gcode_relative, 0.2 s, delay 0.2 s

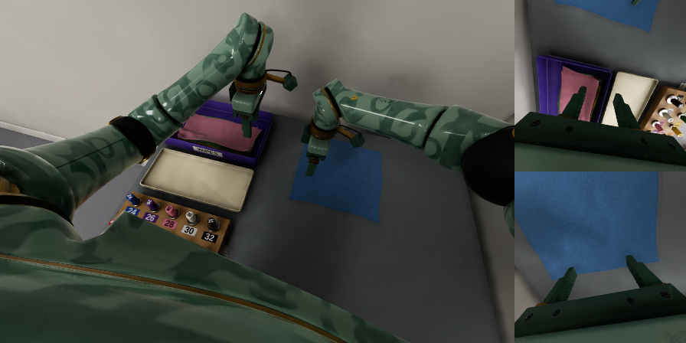R 520 21 51, 1 -1 -100, -99 -11 -1, 90. L 483 198 153, -1 1 -100, -99 -11 1, 50. Base. Camera 122 27 579, 48 20 -86, 39 -92 0

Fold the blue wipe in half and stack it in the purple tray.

T1 G91 G1 X2.1 Y-23.5 Z0.0 A0.0 B0.0 C0.0 S78.6
T2 G91 G1 X5.8 Y-23.5 Z-5.6
